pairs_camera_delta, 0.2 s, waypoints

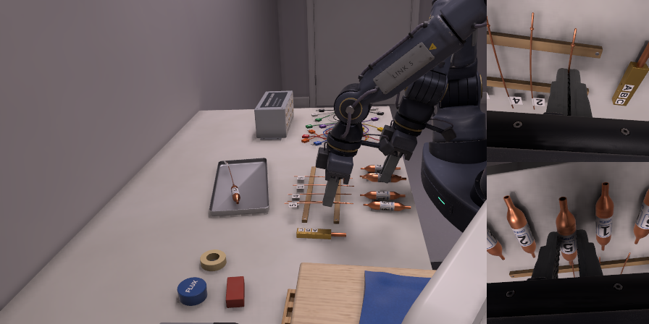R 336 30 1039, -23 85 47, -27 40 -88, 18. L 186 82 959, -13 88 45, -17 43 -89, 1. Camera 517, -9 -91 -40

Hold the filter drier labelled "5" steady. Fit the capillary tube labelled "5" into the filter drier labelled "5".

R: position x=-35 y=-20 z=+6 rotation rx=-6.5 ry=-11.3 rz=-6.7 grip=-18 | L: position x=-18 y=-21 z=+3 rotation rx=+5.4 ry=-13.4 rz=-3.5 grip=-1
